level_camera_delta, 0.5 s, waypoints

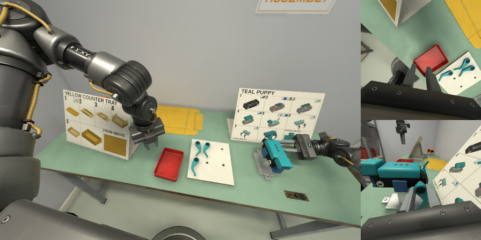R 474 509 362, -96 19 20, 15 -28 95, 28. L -116 424 305, -1 100 6, 90 -2 44, 25. Base. Camera 607, 0 68 73, 100 0 0

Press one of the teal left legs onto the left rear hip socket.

R480500504500499500491 L498501500500500500500 B500500499
